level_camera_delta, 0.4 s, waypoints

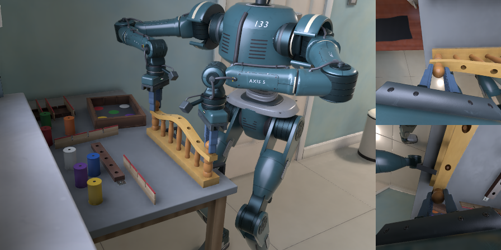R -96 471 1213, 0 100 0, -47 0 -88, 26. L 85 465 904, 1 100 1, -27 0 96, 26. Base. Camera 586, 2 41 91, 100 -5 0

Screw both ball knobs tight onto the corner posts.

R501500500500500500510 L501500501502500501515 B500500500
